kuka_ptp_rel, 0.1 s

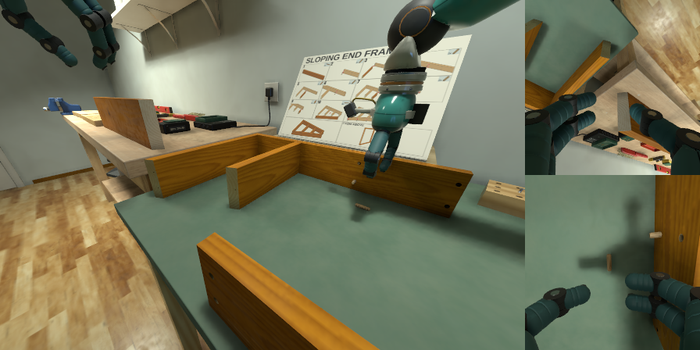R joints 115 60 -114 92 -71 60 -92, 526 -228 87, 1 0 -100, 73 -68 1, 33, tips 0 -30 131, 12 20 131, -12 20 131. L joints 134 86 -106 115 -88 67 146, 520 274 288, 45 1 -89, -1 100 1, 36, tips 0 27 145, 12 -25 146, -12 -26 147. Torso joints 456. Base. Head 0 25. Camera 198 0 234, 91 0 -42, 0 -100 0

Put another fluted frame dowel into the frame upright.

R: PTP_REL {A1 -0.51, A2 -0.28, A3 -0.08, A4 -0.03, A5 -0.37, A6 -0.53, A7 0.26}
R: GRIP(25.8)
R: SET_thumb({thumb_x 0.0, thumb_y 1.7, thumb_z 0.1})
L: GRIP(35.8)
